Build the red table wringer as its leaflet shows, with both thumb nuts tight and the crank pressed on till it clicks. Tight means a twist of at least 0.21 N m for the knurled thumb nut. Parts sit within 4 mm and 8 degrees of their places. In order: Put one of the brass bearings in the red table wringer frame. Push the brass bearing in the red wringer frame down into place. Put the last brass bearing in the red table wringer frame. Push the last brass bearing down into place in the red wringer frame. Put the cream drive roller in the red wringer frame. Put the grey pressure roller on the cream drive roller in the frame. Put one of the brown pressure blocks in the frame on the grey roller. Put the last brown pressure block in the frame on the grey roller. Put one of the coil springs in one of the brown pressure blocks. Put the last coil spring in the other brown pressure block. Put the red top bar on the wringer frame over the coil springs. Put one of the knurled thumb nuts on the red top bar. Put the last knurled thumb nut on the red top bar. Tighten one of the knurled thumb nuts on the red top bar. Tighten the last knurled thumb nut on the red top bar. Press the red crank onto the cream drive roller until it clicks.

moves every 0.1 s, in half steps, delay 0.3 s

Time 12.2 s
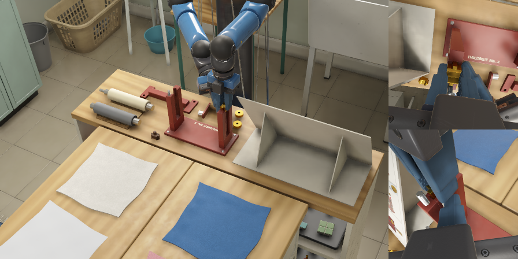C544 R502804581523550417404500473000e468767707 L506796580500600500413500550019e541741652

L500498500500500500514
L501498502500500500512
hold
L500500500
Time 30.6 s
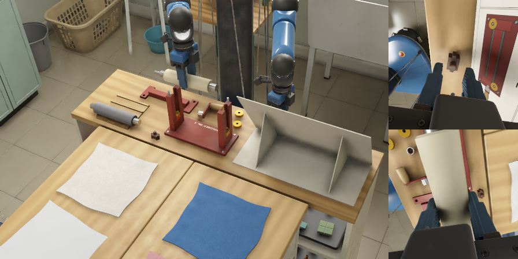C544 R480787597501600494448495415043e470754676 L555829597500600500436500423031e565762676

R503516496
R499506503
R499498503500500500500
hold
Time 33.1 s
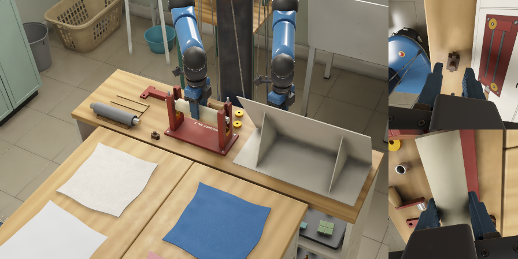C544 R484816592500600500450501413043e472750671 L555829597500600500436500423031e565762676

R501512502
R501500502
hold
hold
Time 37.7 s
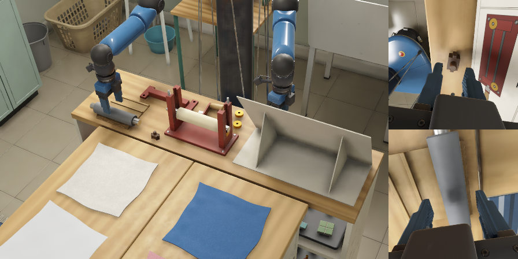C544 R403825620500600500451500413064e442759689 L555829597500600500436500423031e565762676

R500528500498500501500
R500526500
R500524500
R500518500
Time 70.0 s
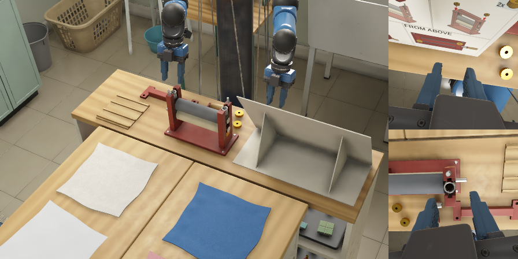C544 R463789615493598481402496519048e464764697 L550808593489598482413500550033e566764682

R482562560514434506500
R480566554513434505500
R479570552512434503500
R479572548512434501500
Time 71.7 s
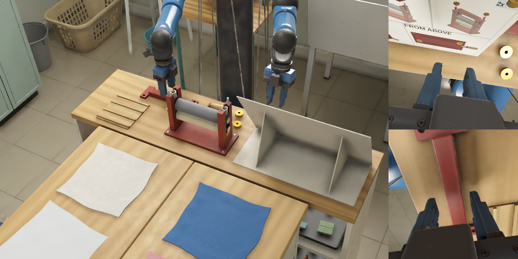C544 R453829644500600499451500413048e463769724 L550808593489598482413500550033e566764682

R499530498
R500528500
R501522502
R501512502
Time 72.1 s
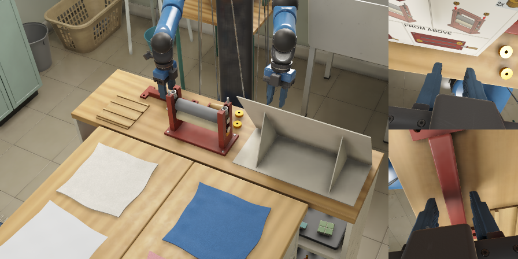C544 R452834644500600500450500413048e463769723 L550808593490598482413500550033e566764682

hold
hold
R500500500501500502470
hold
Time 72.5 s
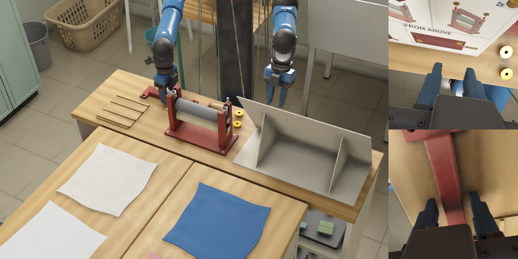C544 R453838644500600500450500413048e463769723 L550808593490598482413500550033e566764682

hold
hold
hold
hold
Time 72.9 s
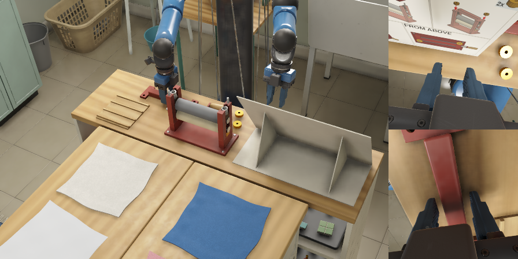C544 R453838644499600500450500413038e463769723 L550808593490598482413500550033e566764682

hold
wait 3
R500482500 L497490504502500499517
R502462499 L492486506
R514434487497502499500 L476502518504500498500
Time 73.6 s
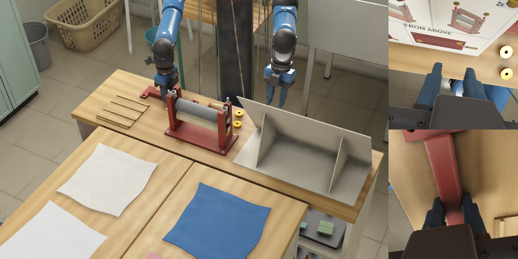C544 R453838644499600500450500413028e462769722 L550808593489598482413500550033e566764682

R530410474496502500500 L457524536507500497500
R545400460495502503500 L435542554513500494500
R556400451493504503500 L420552563516500492500
R562402445492504502500 L414556566515500490500
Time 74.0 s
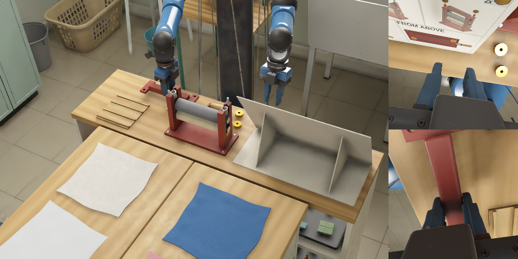C544 R456825641499600499449498414028e463769722 L544809597491598485413500550043e564765684

R563404441491504500500 L418554564514500491500
R559412429489504501500 L434550552511500495500
R558418418487502500500 L456546537508500498500
R553430408487500500500 L478536519
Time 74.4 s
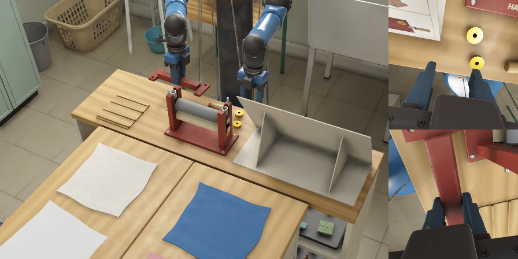C544 R469804629496600493447492416028e464768710 L526821612499600496413501549050e559765687

R547444400488498499500 L494524505
R538456399498496496500 L500512500500500500500
R530466406509494496500
R517482425521492497500
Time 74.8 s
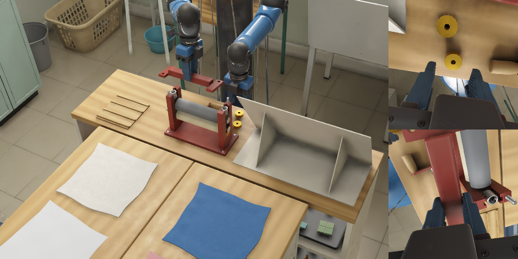C544 R480789609496599484446484417028e469762691 L520829617500600500413500549050e557765687

R507496450526494499500
R502508477517496498500
R500514496
hold
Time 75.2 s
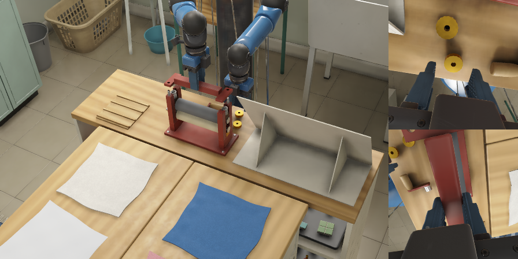C544 R484786592498600498450498413028e473749670 L520830616500600500413500549050e557765687

hold
hold
hold
R500500500
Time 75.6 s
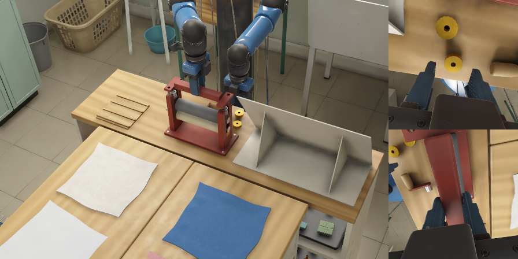C544 R484788592499600500451500413028e473748668 L520830617500600500413500549050e557765687

hold
L501502502
L499506503
R499498503 L499508503
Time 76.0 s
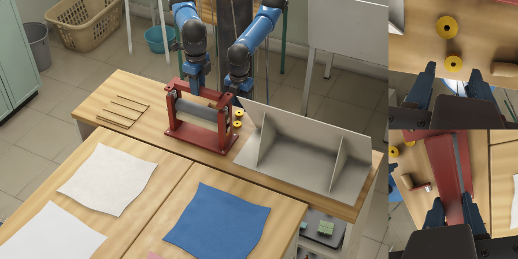C544 R484788592499600500451500413028e473748669 L520830616500600500413500549050e557765687

L500508500
R498500501 L500510500
R500504500 L500510500
R500504500 L500510500
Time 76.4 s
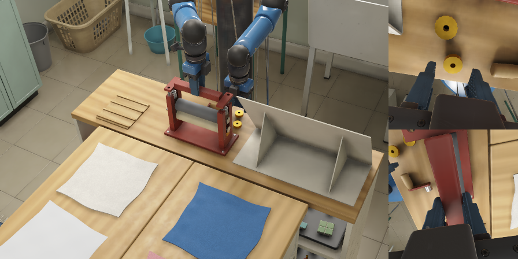C544 R484788592499600500451500413028e472748669 L520831617500600500413500549050e557765687

R500504500 L500510500
R501504502 L501510502
R501504502 L501510502
R501504502 L501510502
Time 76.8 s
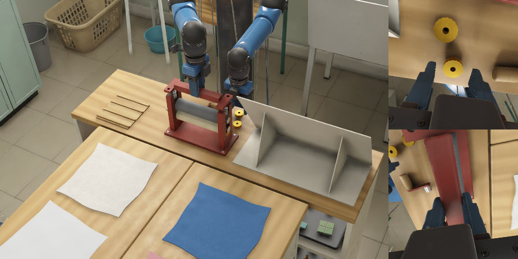C544 R484790592499600500451500413028e472748669 L520834616500600500413500549050e557765687

R500504500 L500510500
R500504500 L501510502
R500506500 L501508502
R501508502
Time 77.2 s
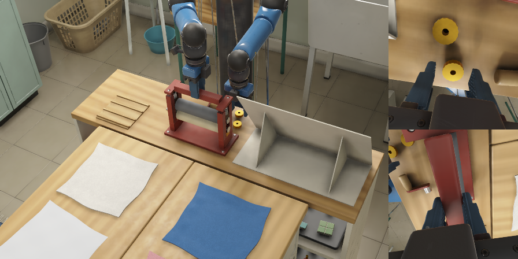C544 R484792592499600500451500413028e472749669 L520837616500600500413500549050e556765686

R501506502
R501504502
R501502502
hold
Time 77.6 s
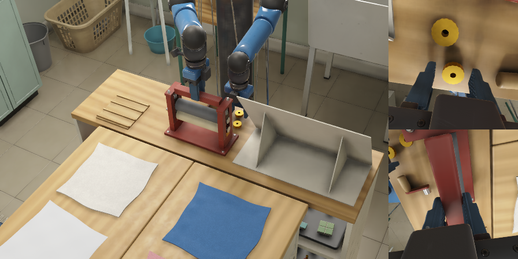C544 R484794592499600500451500413028e472749670 L520838616500600500413500549050e556765686

R500500500
hold
hold
R500496500
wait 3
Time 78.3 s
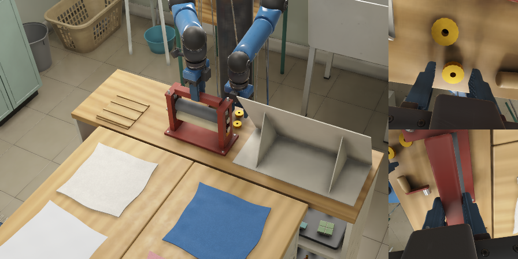C544 R484794592499600500451500413028e472749670 L520838616500600500413500549050e556765686

R501500502500500500514 L499498503500500500475
R501500502500500500513
L500498500
hold
